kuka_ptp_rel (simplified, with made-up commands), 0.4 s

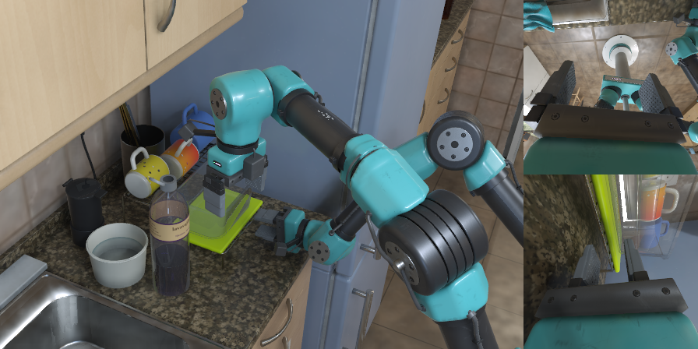R joints -18 51 106 8 -57 67, 756 -38 61, 96 24 -11, 11 3 99, 38. L joints -18 21 73 -19 92 18, 592 258 392, 0 0 -100, 0 -100 0, 94. Camera -30 987 1103, 50 -65 -57, -77 -64 5

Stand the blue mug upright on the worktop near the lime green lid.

R: PTP_REL {A1 0.32, A2 2.42, A3 -5.39, A4 -0.08, A5 2.96, A6 -0.36}
